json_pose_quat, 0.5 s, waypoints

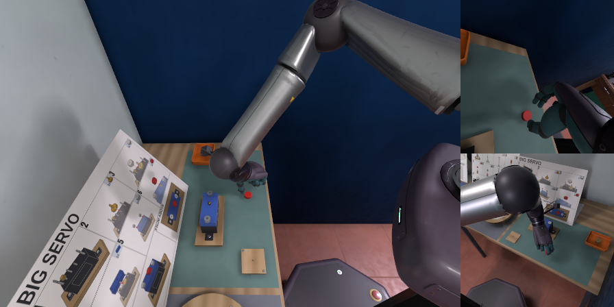R 487 11 54, 0 0 -100, -7 -100 0, 35, tips 15 22 125, 24 71 126, 6 71 125, -10 40 66, -22 39 59. Base. Camera 257 384 616, 46 -57 -69, -79 -61 -3
{"arm": {"position": [0.487, 0.011, 0.054], "rotation": [0.002, -0.999, 0.037, 0.001], "gripper": 0.035, "thumb": [0.015, 0.022, 0.125], "index": [0.024, 0.071, 0.126], "middle": [0.006, 0.071, 0.125], "ring": [-0.010, 0.040, 0.066], "little": [-0.022, 0.039, 0.059]}, "base": [0.000, 0.000, 0.000]}

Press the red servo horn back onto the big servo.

{"arm": {"position": [0.486, 0.013, 0.033], "rotation": [0.005, -0.998, -0.068, 0.000], "gripper": 0.034}}
